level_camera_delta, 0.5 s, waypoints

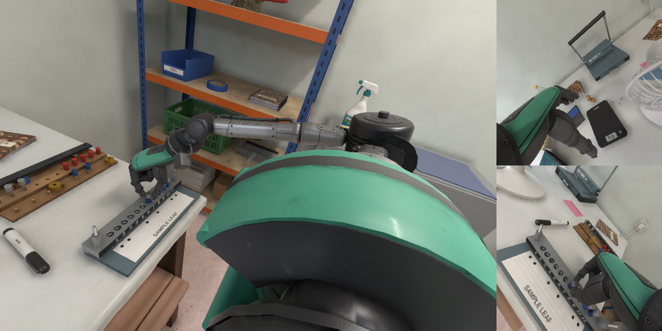R -158 410 426, -2 100 0, -100 -2 -3, 5, tips 16 32 125, 17 59 126, 6 45 63, -10 43 56, -22 42 52. L -471 94 -188, 0 100 0, 95 0 -32, 96, tips 15 12 123, 21 -106 124, 4 -106 125, -13 -107 122, -28 -104 102. Base. Head -72 30. Camera 1226, 12 55 83, 98 -22 0

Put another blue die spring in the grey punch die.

R494480502500509500510t499494500i498509499m500498508r500498507l500497505 L500500500 B500500500 E500500
